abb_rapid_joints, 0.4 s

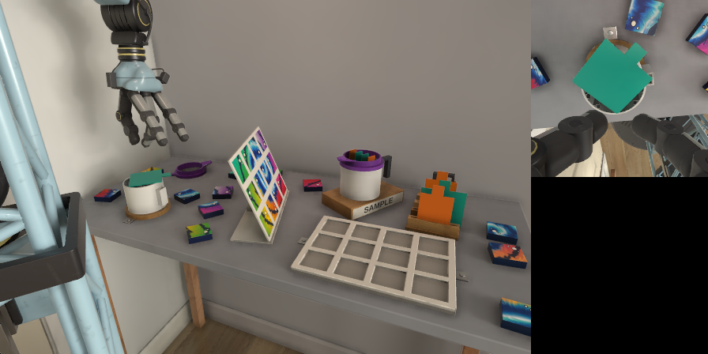R joints 55 9 17 126 0 50 113, 414 -277 199, -5 9 -99, -88 -48 0, 21, tips 0 -23 176, 30 125 157, 0 21 178, -30 125 157. Torso joints 445. Base. Camera -460 -209 420, 84 -38 -39, -43 -90 -5
MoveAbsJ [55.2,9.4,17.0,126.2,-0.3,50.3,113.3], vmax, fine, tool0;
g_MoveTo 20.8;
Set_thumb [0.0,-23.0,176.0];
Set_index [30.3,124.6,156.9];
Set_middle [0.0,21.1,178.1];
Set_ring [-30.3,124.6,156.9];
Set_torso [444.6];
Set_base [0.0,0.0,0.0];

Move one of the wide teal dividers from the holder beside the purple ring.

MoveAbsJ [58.9,17.3,12.9,117.5,8.5,62.0,119.4], vmax, fine, tool0;
g_MoveTo 35.7;
Set_thumb [0.0,-30.6,176.0];
Set_index [30.3,124.9,156.6];
Set_middle [0.0,28.5,178.2];
Set_ring [-30.3,124.9,156.6];
Set_base [-0.1,0.0,0.0];
